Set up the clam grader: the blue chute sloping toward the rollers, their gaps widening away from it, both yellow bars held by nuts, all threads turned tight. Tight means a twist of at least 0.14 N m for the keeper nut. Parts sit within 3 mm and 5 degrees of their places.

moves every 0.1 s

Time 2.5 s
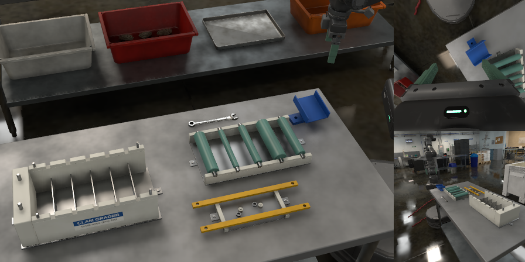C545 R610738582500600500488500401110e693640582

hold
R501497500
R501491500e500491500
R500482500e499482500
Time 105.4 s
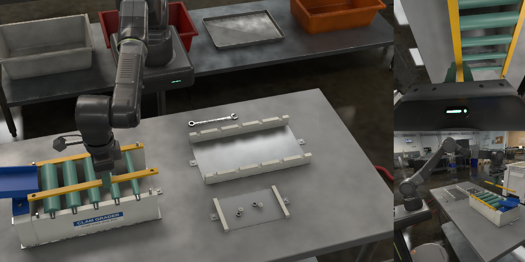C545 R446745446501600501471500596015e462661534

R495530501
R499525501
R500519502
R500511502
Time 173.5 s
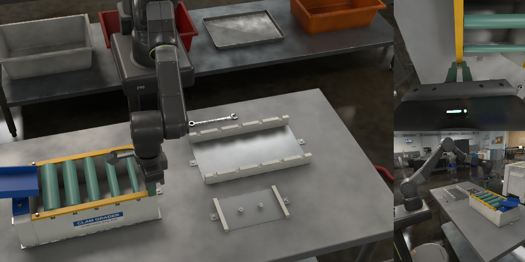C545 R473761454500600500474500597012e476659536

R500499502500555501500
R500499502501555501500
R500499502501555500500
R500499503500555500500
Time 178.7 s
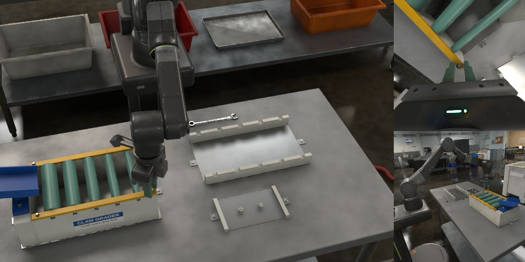C545 R473762454500600501522499598022e476660536

R500499501500445500500
R500499501500445500500
R500499501500446500500
R500499501499449500500
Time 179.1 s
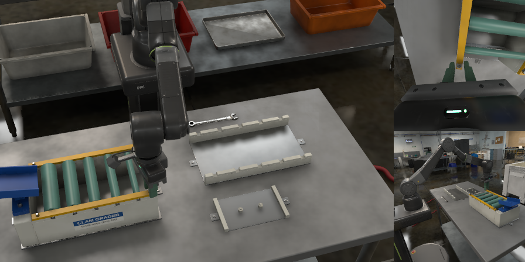C545 R473761454500600501445499583022e476660536

R500499501499468500500
R500499502500488500500
hold
hold
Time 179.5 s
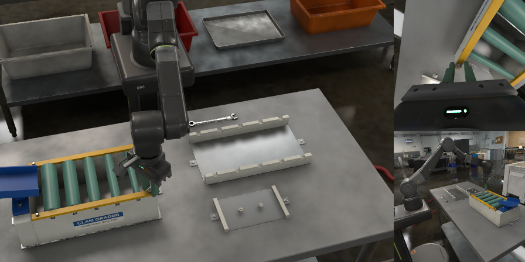C545 R473761454500600501423499564022e476659536

R500499501500500500478
hold
hold
hold
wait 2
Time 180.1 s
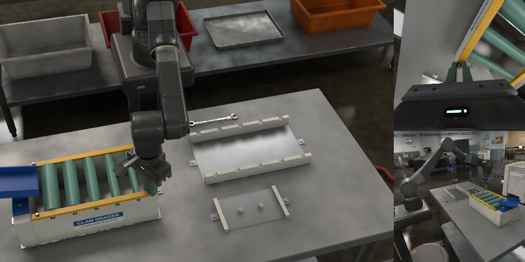C545 R473761454500600501423499564012e476659536

R500499501500504500500
R500499501500523500500
R500499501500543500500
R500499502500552500500
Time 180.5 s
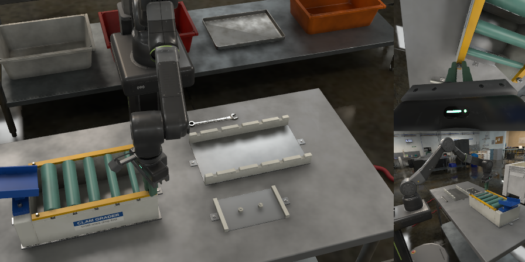C545 R473761454500600501447499585012e476660536

R499499502500554500500
R499499502500555501500
R499499502500555501500
R499499502501554500500
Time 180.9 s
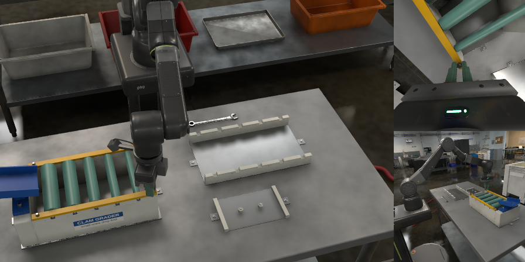C545 R473762454500600500525500597012e476659536

R499499503501554500500
R499499503501555501500
R500499503501555501500
R500499503501554500500
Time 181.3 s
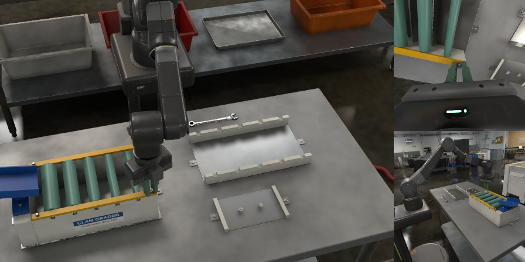C545 R473762454500600500587500549012e476659536

R500499503501554500500
R500499503501555501500
R500499503501555501500
R500499503501554500500
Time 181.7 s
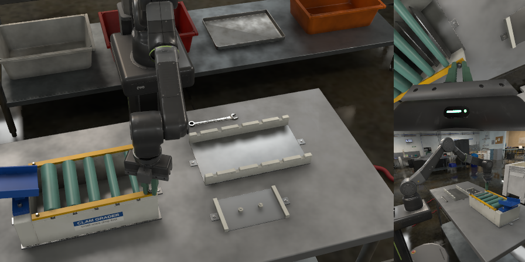C545 R473762454500600500596500472012e476659536

R500499503500554500500
R501499503500555500500
R501499503501555500500
R501499503501554500500
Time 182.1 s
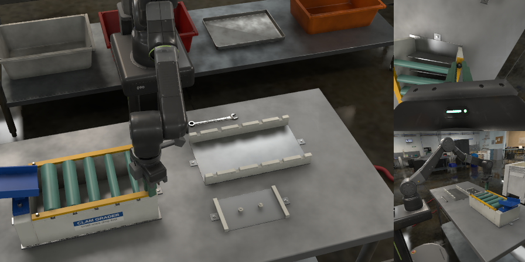C545 R473762454500600500546500411012e476659536

R501499503501554500500
R501499503501555500500
R501499502501555500500
R501499502500554500500
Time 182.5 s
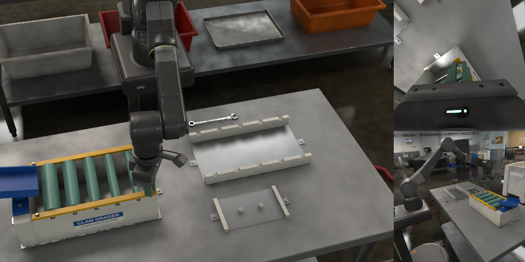C545 R473762454500600500468500405012e476659536

R501499502500554501500
R501498502501555501500
R501498502500551500500
R501498501500532500500
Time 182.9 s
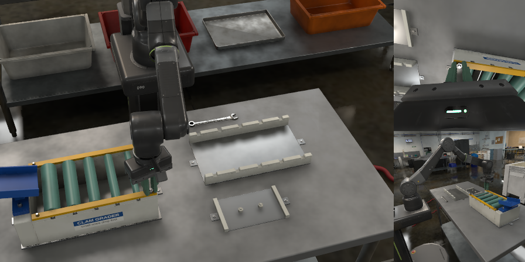C545 R473762454500600501410500456012e476659536

R501498501500512500500
hold
hold
R501498501500500500510
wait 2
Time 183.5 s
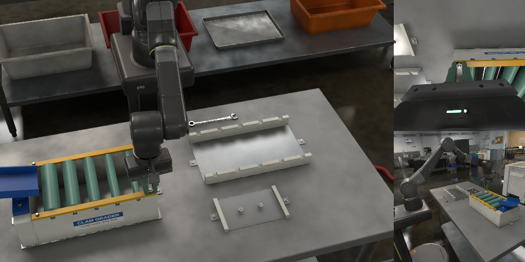C545 R473762454500600501406500466012e476660536

hold
hold
hold
R500500501500496500500
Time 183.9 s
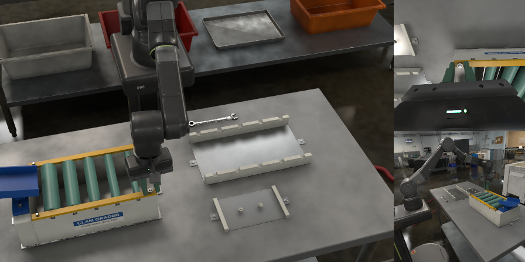C545 R473761454500600501406500465022e476659536

R500500501500477500500
R500499501500457500500
R500499502500448500500
R500499502500446499500
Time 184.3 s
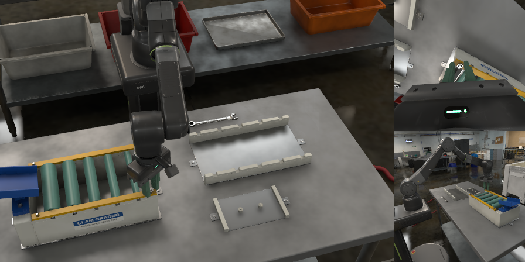C545 R473762454500600501443500418022e476659536

R500499501500445499500
R499499501500445500500
R500500501500446500500
R500499501500446499500
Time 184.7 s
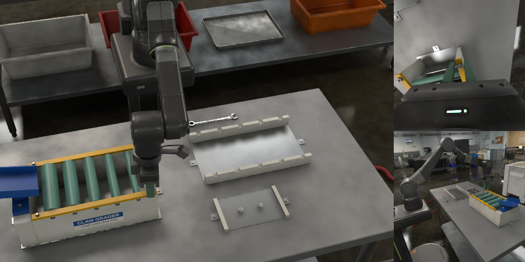C545 R473762454500600501520501402022e476660536

R500499501500445499500
R500499501500445500500
R500499501500446500500
R500499501500446499500
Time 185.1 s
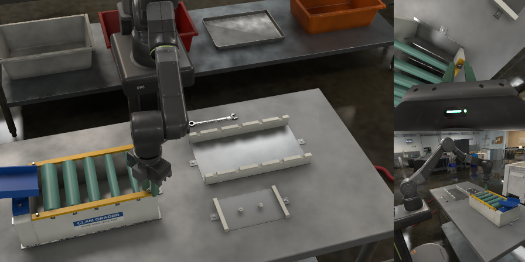C545 R473761454500600501585501447022e476660536

R500499501500445499500
R500499501499445500500
R501499501499446500500
R500499502500446500500
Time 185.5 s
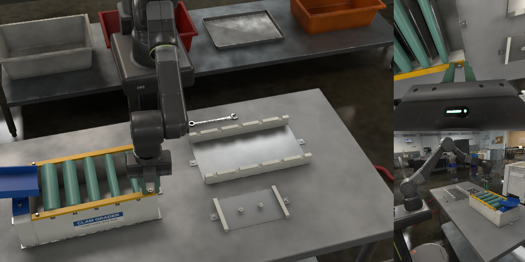C545 R473761454500600500597500524022e476659536

R500499501500445500500
R500500501500445500500
R500499501500445500500
R500499501500446500500
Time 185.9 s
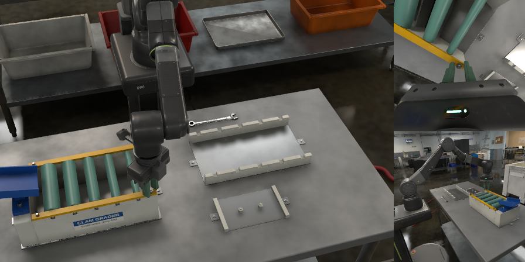C545 R473761454500600501549500587022e476659536

R500499501500446500500
R500499501500445499500
R500499501500445499500
R500499501500446500500
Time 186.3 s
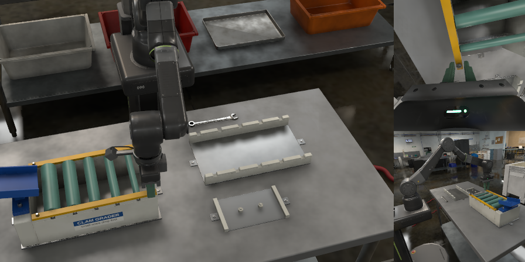C545 R473761454500600501472499596022e476660536

R500499501499446500500
R501499501499449500500
R500499502500468500500
R500499501500488500500
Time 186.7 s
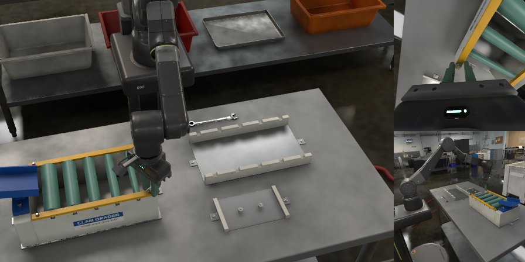C545 R473761454500600501424499565022e476659536

hold
R500500501
R500500502500500500478
hold
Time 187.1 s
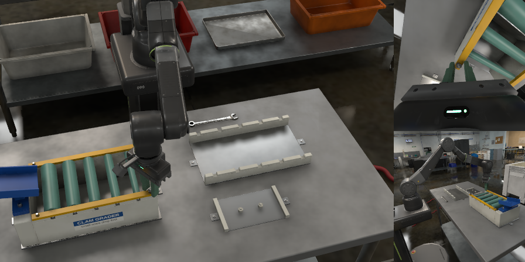C545 R473762454500600501423500564022e476659536

hold
hold
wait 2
R500499501500504500500
R500499501500523500500
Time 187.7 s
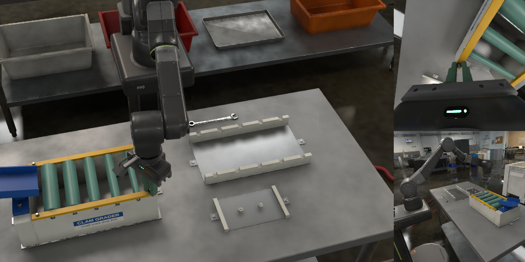C545 R473762454500600500423500564012e476659536

R500499501500543500500
R500499501500552500500
R499499502500554500500
R499498502500554500500
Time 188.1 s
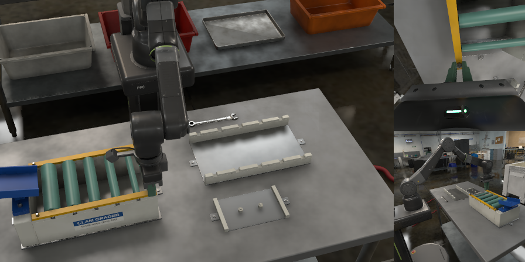C545 R473762454500600500484500599012e476659536

R499498502501555501500
R499498502501555501500
R499498503501555500500
R499498503500554500500
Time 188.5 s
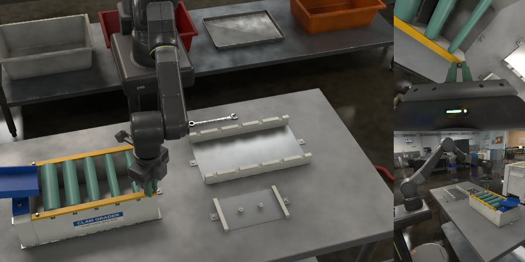C545 R473762454500600500561500580012e476659536

R499498503501554500500
R500498503501555500500
R500498503501555501500
R500498503501555501500
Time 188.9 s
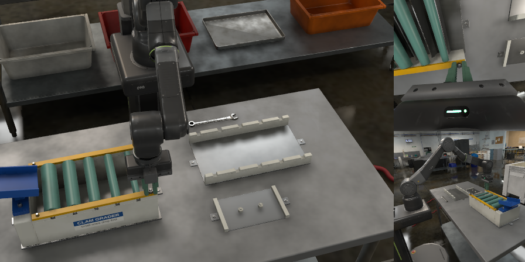C545 R473762454500600500599500512012e476659536

R500498503501554500500
R500498503501554500500
R500498503501555500500
R501498503500555500500
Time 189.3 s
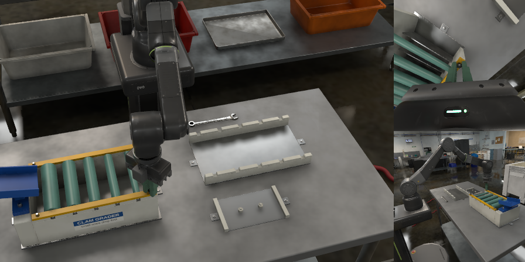C545 R473762454500600500583500445012e476659536

R501498503500555500500
R501498503501554500500
R501498503501554500500
R501498503500555500500
